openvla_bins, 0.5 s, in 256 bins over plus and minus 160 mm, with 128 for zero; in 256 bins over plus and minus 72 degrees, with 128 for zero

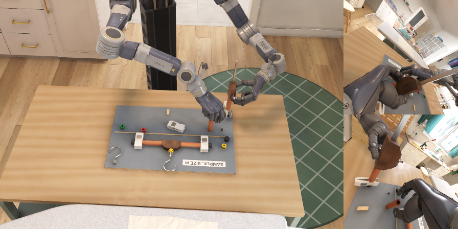R 164 8 1526, 0 65 76, 87 38 -32, 34, tips 15 22 124, 24 71 126, 6 71 126, -10 40 66, -22 39 60. L 251 -87 1525, -98 15 9, -10 -89 44, 34, tips 15 -22 124, 24 -72 125, 6 -70 125, -10 -43 56, -22 -42 51. Base. Camera 1266, 0 -65 -76

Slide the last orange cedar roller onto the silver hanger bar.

128 137 138 128 128 128 91 128 128 128 128 128 128 128 128 128 128 128 128 128 128 128 128 128 128 128 128 128 51 128 128 128 128 128 128 128 128 128 128 128 128 128 128 128 128 128 128
